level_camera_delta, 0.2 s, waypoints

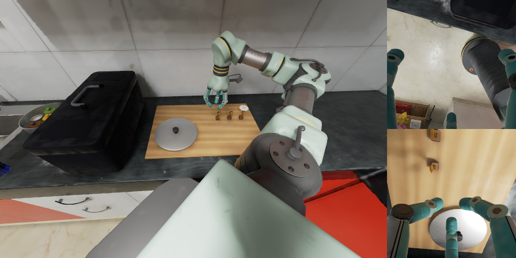R 106 382 504, -1 100 0, -34 -1 -94, 28, tips 0 -23 147, 19 11 147, -19 11 146. L -497 109 110, 0 100 0, 67 0 74, 142, tips 0 82 147, 71 -41 147, -71 -41 147. Base. Head -48 48. Camera 544, 0 75 67, 100 0 0

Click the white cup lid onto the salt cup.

R562514541500498500501t500501499i500501499m500500500 L500500500 B500500500
